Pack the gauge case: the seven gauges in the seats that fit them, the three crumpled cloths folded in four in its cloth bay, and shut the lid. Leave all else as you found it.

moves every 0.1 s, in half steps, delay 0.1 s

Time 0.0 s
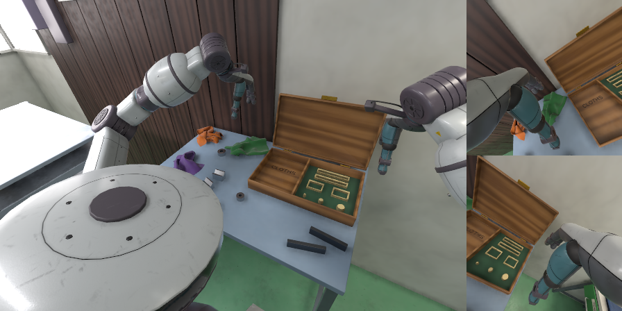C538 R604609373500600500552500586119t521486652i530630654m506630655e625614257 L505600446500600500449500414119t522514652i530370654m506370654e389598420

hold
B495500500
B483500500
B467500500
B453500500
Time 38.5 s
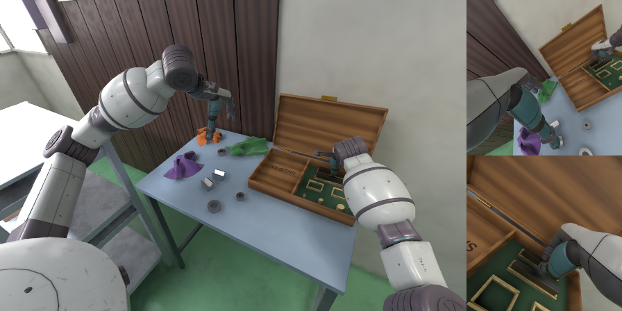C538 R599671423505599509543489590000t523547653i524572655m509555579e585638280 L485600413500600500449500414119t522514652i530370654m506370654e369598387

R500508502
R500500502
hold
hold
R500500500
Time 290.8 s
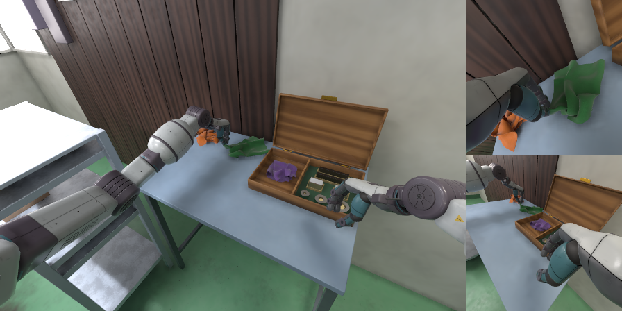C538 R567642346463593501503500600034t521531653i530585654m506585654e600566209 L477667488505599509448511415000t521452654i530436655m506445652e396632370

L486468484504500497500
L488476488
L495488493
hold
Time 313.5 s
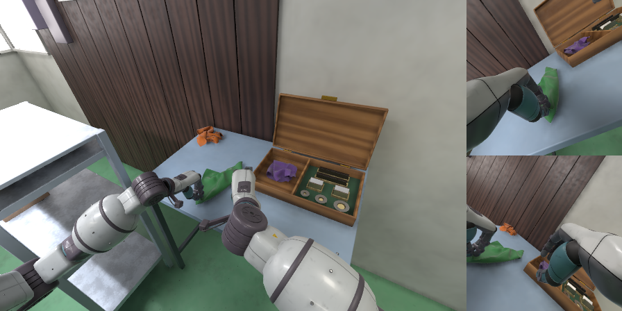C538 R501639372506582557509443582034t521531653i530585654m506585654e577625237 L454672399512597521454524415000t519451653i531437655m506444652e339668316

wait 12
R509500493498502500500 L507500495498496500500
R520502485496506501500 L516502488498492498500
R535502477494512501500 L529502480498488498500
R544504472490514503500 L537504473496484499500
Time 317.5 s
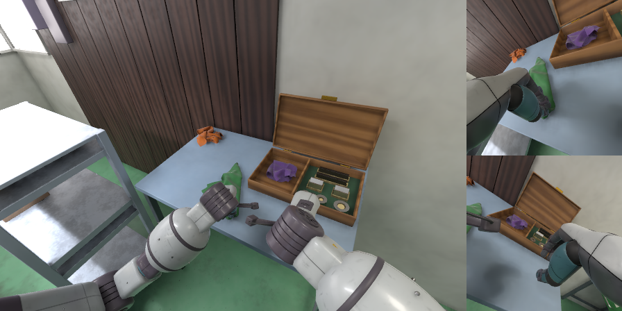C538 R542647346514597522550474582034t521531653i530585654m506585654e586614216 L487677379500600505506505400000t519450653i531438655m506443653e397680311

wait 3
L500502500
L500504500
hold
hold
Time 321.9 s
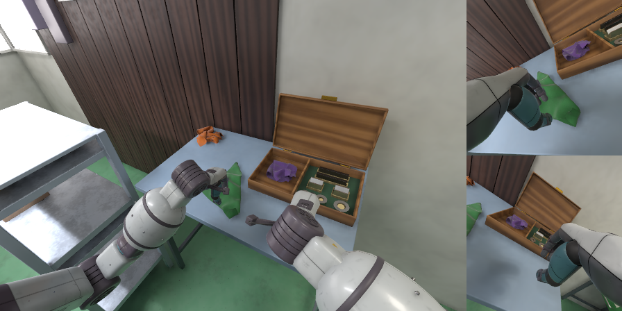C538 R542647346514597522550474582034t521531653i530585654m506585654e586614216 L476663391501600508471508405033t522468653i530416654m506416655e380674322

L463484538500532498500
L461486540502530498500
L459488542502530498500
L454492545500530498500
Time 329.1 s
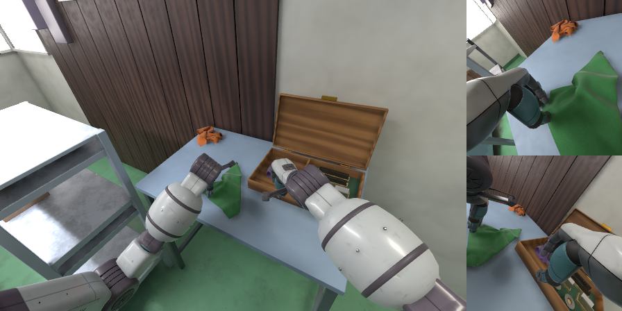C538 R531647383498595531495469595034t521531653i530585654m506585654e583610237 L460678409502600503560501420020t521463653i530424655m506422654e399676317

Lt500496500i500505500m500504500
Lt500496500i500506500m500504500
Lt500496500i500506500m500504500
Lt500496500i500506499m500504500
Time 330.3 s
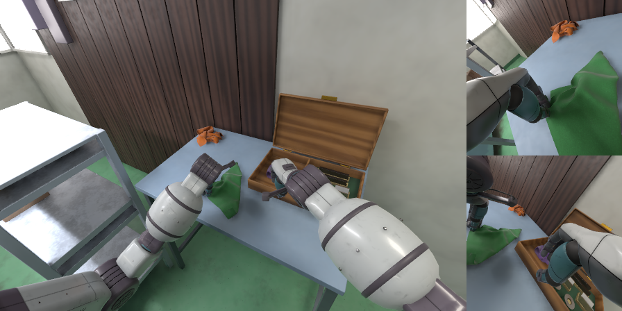C538 R531647383498595531495469595034t521531653i530585654m506585654e583610237 L460677409501600503560501420000t521455654i530437655m506437655e399676318

L500506500t504465486i498522490m501507495
L500506500t505462483i498525488m501510495
hold
hold
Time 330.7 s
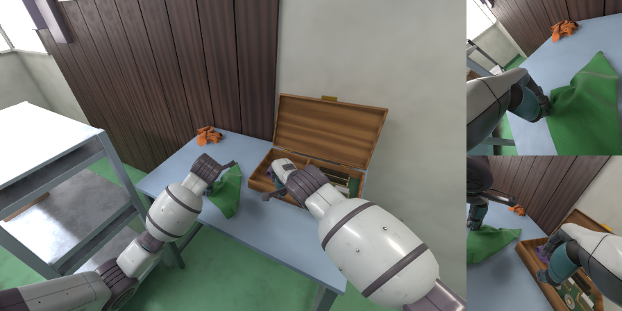C538 R531647383498595531495469595034t521531653i530585654m506585654e583610237 L460678409501600503560501420000t520451653i531439655m506438653e399676318

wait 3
L500508500
hold
L498506500
hold
hold
L500506500
hold
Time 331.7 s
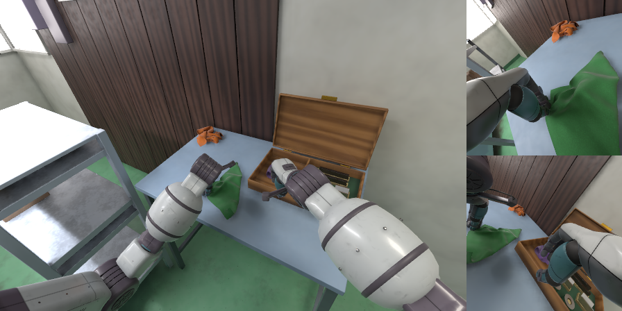C538 R531647383498595531494469595034t521531653i530585654m506585654e583610237 L460678409501600503560502420000t520450653i531439655m506438654e399676318

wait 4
L498494500502502500500
L494486497504504497500
L485474494507506495500
L477466493509508495500t507470486
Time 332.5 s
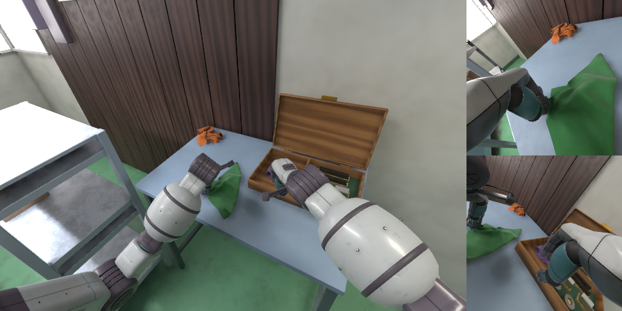C538 R531648383498595531495469595034t521531653i530585654m506585654e583610237 L459675409503600506558503418000t519446652i531441654m506440653e397677317

L464466491511512494500
L456474490511514494500
L460486489510512497500
L471488494508510497500t504488496i498508497m500502499
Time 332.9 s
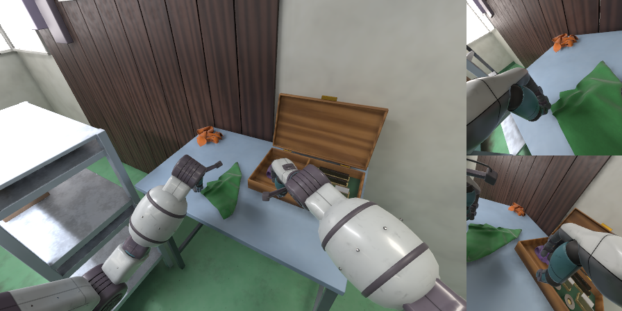C538 R531647383498595531494469595034t521531653i530585654m506585654e583610237 L451669407508599513550507414000t519446652i531440654m506439653e387679314

Li498506497
L496498499t504491497i499505497m500501499
Lt504492497i499504497
Lt504487495i500508496m500502499
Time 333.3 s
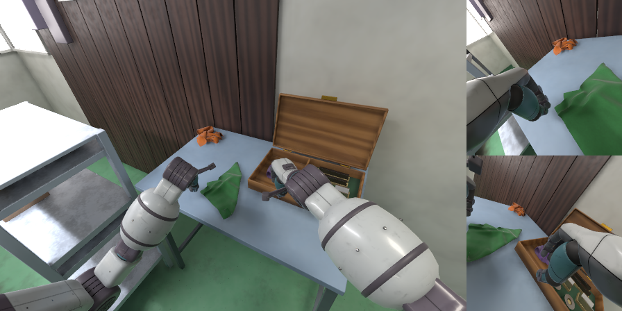C538 R531647383498595531495469595034t521531653i530585654m506585654e583610237 L450668407509599514548508413000t518446652i530438654m506438654e384680313

Lt504486493i500510495m500503498
Lt503489495i500508497m500502499
L504502501t502496497i500501499m499497500
L510502503496496503500t501513501i500488502m498485502
L519502505494494503500t500527502i502475503m499478502
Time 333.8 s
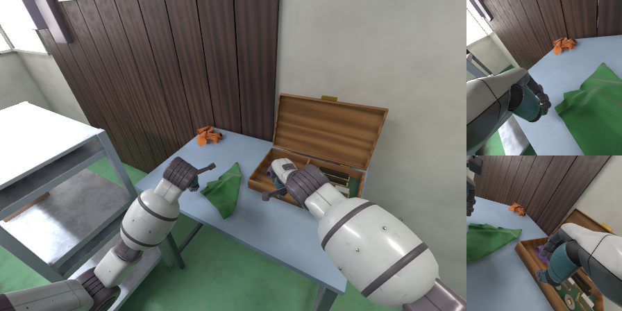C538 R531647383498595531494469595034t521531653i530585654m506585654e583610237 L450668407509599514549508413000t519445650i532437654m505436653e386679314

L527502506492492503500t501528502i501478502m500478501
L529506506490490503500t500518501i499484500m501487500
L529508506491490505500t501506500i498494499m501495500e539484521
L527510504491490505500m501499500e535484521
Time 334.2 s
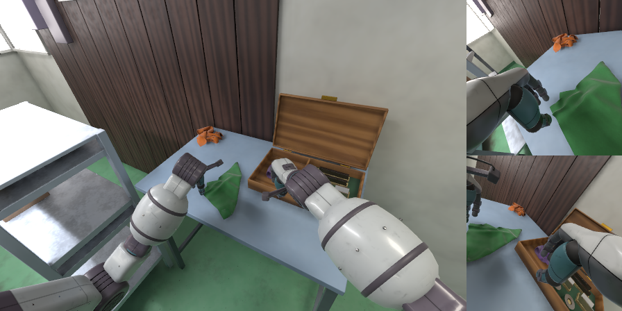C538 R531647383498595531495469595034t521531653i530585654m506585654e583610237 L455669408506599508554504416040t519473652i532413656m504412655e394677317

L527512504491490505500e536486515
L523512503493492505500t501499501i499501500e539492505
L516508502494494503500e538496495
L510506501e527500492
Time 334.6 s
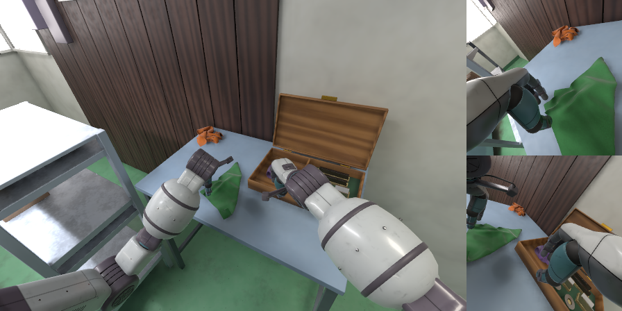C538 R531647383498595531495469595034t521531653i530585654m506585654e583610237 L460671408502600503559502419041t520473653i531411655m505412655e400675319

Lt501499500i499501499m501501500
hold
hold
hold
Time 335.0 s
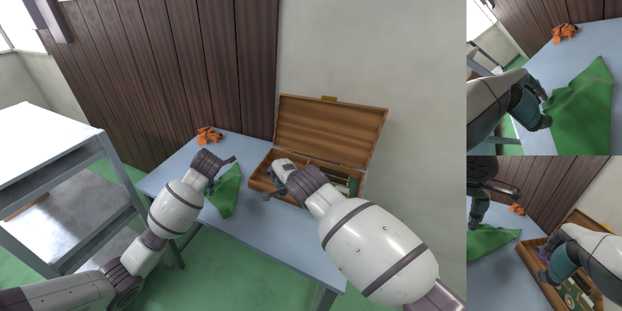C538 R531647383498595531494469595034t521531653i530585654m506585654e583610237 L461672408502600502560501420039t521472653i530413654m506413655e403675318

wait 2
L500504500
L500510500
L500516498
L500520498
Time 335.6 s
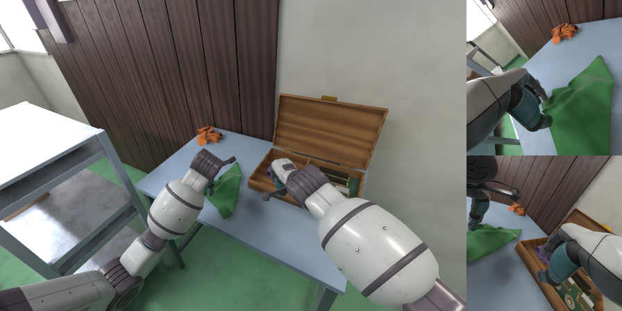C538 R531647383498595531494469595034t521531653i530585654m506585654e583610237 L461673408502600502560501420038t521472653i530413654m506413655e403676317

L500518500
L500512500502502500500
L500506500
hold
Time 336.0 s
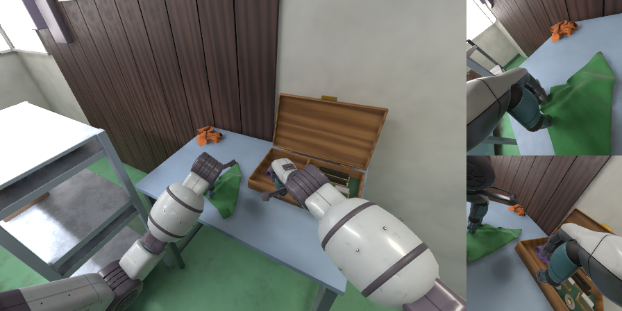C538 R531647383498595531495469595034t521531653i530585654m506585654e583610237 L461676408502600503559501419038t521472653i530413654m506413655e402677316

hold
hold
L500504500
L500506500
L500506500
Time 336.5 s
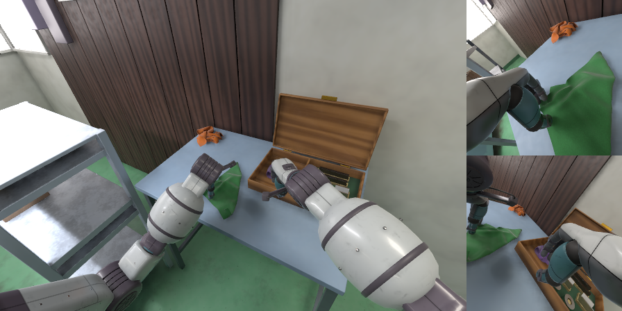C538 R531647383498595531495469595034t521531653i530585654m506585654e583610237 L461677408502600503559501419038t521472653i530413654m506413655e401677316

L500506500
hold
L500506500
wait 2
Lt500497500i500503500m500504500
Lt500496500i500504500m500505500
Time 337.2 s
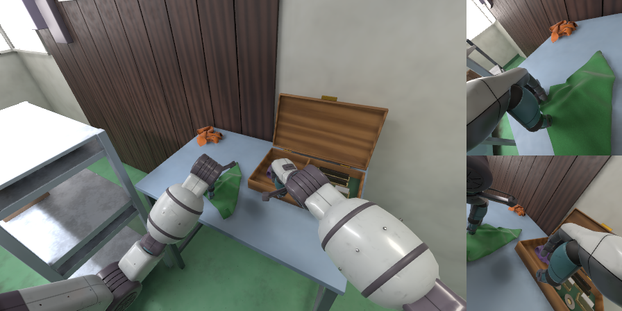C538 R531647383498595531495469595034t521531653i530585654m506585654e583610237 L461677408502600503559501419037t521471653i530414654m506414655e402677315

Li500504500m500505500
Lt500496500i500504500m500505500
Lt500496500i500504500m500505500
Lt500496500i500505500m500505500
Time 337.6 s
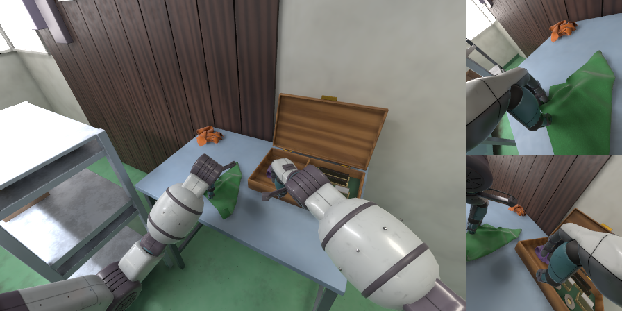C538 R531647383498595531495469595034t521531653i530585654m506585654e583610237 L461677408502600503559501419028t521468653i530419654m506421655e402677315

Lt500496500i500505500m500505500
Lt500496500i500505500m500505500
Lt500496500i500505500m500505500
Lt500495500i500505500m500505500
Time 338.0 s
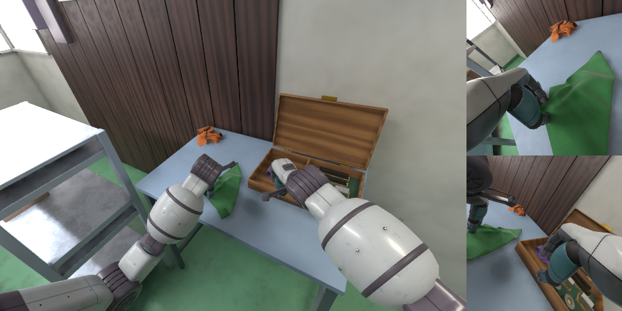C538 R531647383498595531494469595034t521531653i530585654m506585654e583610237 L461677408502600503559501419019t522464653i530424655m506426655e402677315

Lt500495500i500505500m500505500
Lt500495500i500505500m500505500
Lt500495500i500505500m500505500
Lt500495500i500506500m500505500
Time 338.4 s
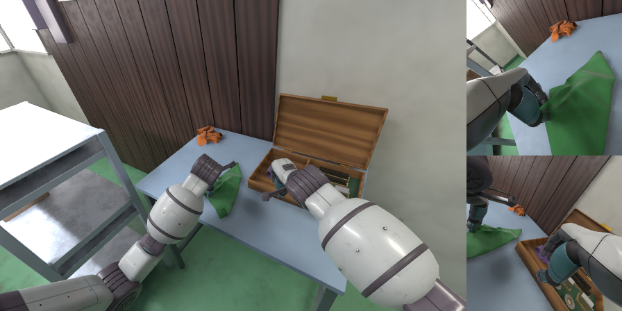C538 R531647383498595531495469595034t521531653i530585654m506585654e583610237 L461677408502600503559501419007t522459653i530431655m506433655e402677315

Lt500495500i500506500m500505500
Lt500494500i500506500m500505500
Lt500493500i500506499
Lt500490497i500508497m500503498
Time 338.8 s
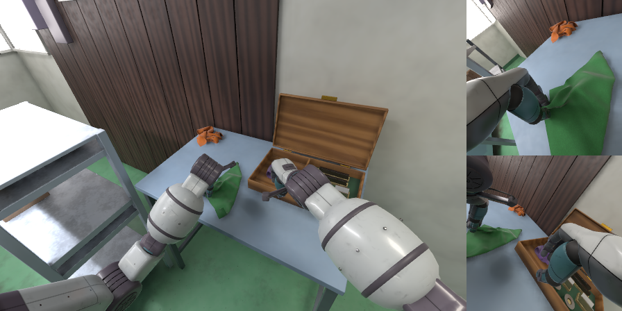C538 R531647383498595531495469595034t521531653i530585654m506585654e583610237 L461677408502600503559501419000t521456654i530436655m506438655e402677315

Lt502476492i499516494m500508496
Lt504464485i498524489m501511494
Lt505462483i498526488m501512494
L500506500
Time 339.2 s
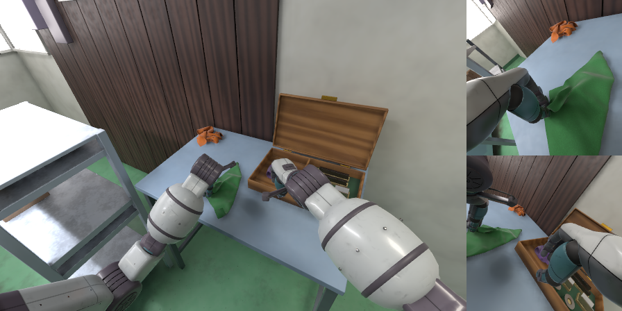C538 R531647383498595531494469595034t521531653i530585654m506585654e583610237 L461677408502600503559501419000t521454654i530438655m506441654e402677315

hold
Lm502508495
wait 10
L500508500
hold
L500506500
hold
hold
L498496500502500500500
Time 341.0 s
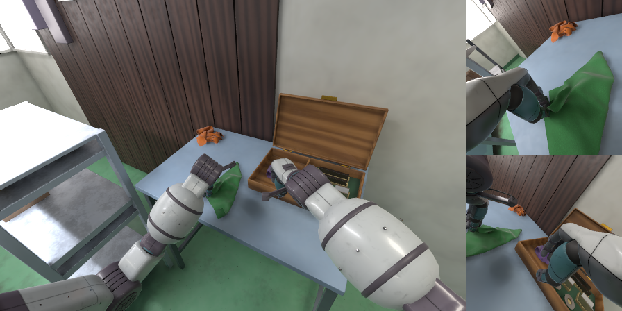C538 R531647383498595531495469595034t521531653i530585654m506585654e583610237 L461677408502600503559501419000t521454654i531438655m504443653e402677315

L494490501504502499500
L490480499506504497500
L486472498508504497500
L477470497510506497500
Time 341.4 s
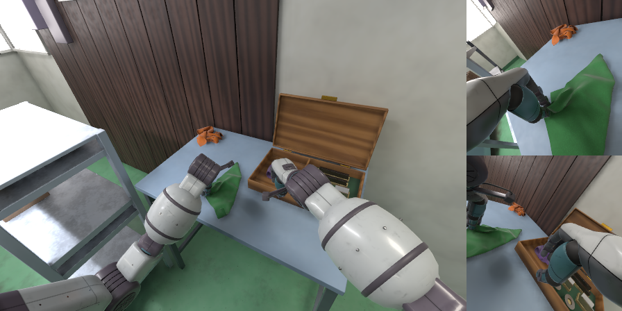C538 R531648383498595531494469595034t521531653i530585654m506585654e583610237 L460674408503600506558503418000t521454654i531439655m504443653e400677315

L471476494510510497500
L465484493509512495500
L463488493507512495500
L467488497506510497500
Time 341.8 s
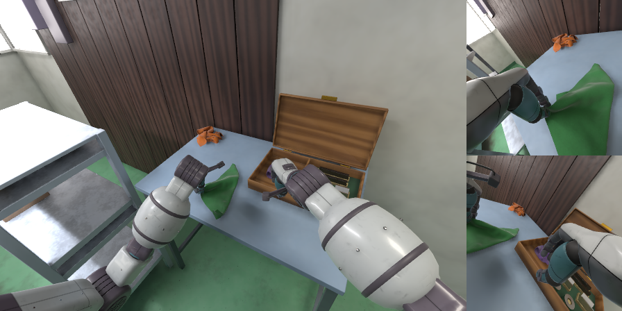C538 R531647383498595531494469595034t521531653i530585654m506585654e583610237 L453669407507599512551507414000t520454654i531439654m504443653e390680312

L477492497506506497500
L490496497
hold
hold
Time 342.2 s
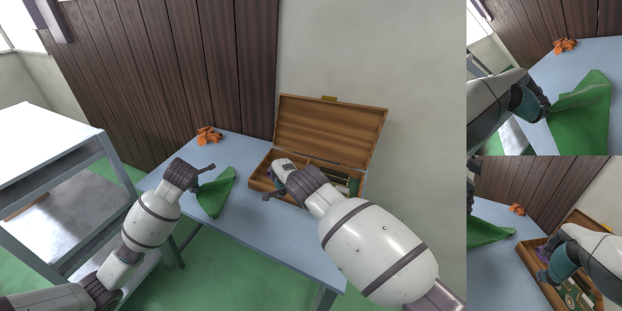C538 R531647383498595531494469595034t521531653i530585654m506585654e583610237 L450668407509599515549509413000t520454654i531439654m504443653e387681311

hold
hold
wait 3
B500504500
B500511500
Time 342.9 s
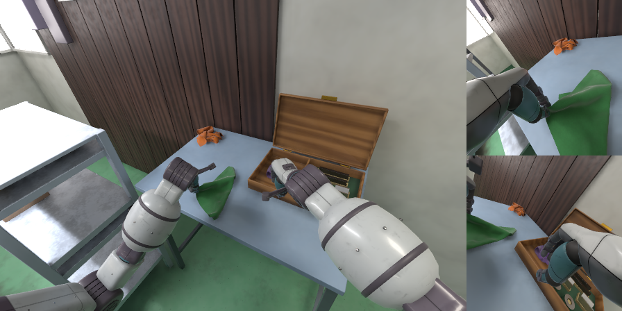C538 R531647383498595531495469595034t521531653i530585654m506585654e582610237 L450668407509599515549509413000t520454654i531439654m504443653e387681311

B500520500
R494500503500500498500 B500527500
B500531500
R496500503 B500533500
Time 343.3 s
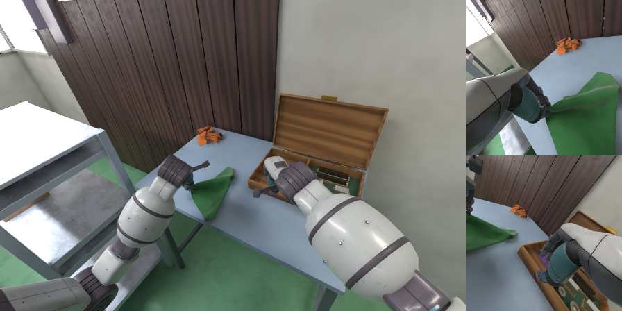C538 R524647387498595531494469595034t521531653i530585654m506585654e577610240 L443668411509599515549509413000t520454654i531439654m504443653e381681315

B500533500
B500530500
B500524500
B500517500
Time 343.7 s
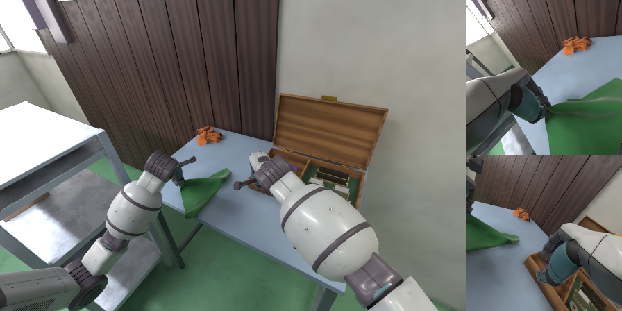C538 R511647395498595530494469595034t521531653i530585654m506585654e563610249 L430668419509599514549508413000t520454654i531439654m504443653e368681323

B500509500
hold
hold
L502500498500500502500
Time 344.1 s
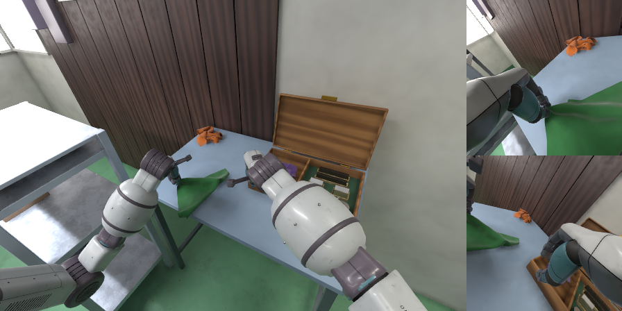C538 R510647396498595531494469595034t521531653i530585654m506585654e561610250 L429668420509599515549508413000t520454654i531439654m504443653e366681324

hold
hold
hold
hold
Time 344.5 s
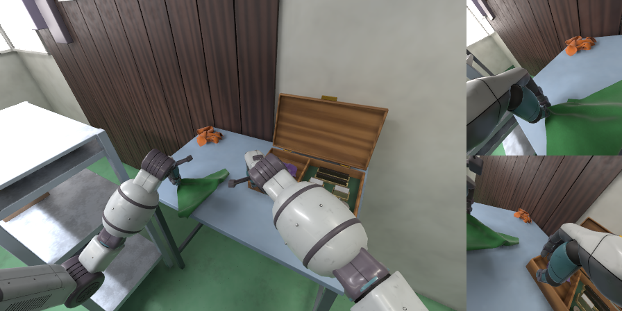C538 R510647396498595531494469595034t521531653i530585654m506585654e561610250 L428668420508599515549509413000t520454654i531439654m504443653e366681324

hold
R491502511498496500500t500501500i500499500m500498500
R482506527496492499500t500504500i500496500m500496500
R470510543494486499500m500496500
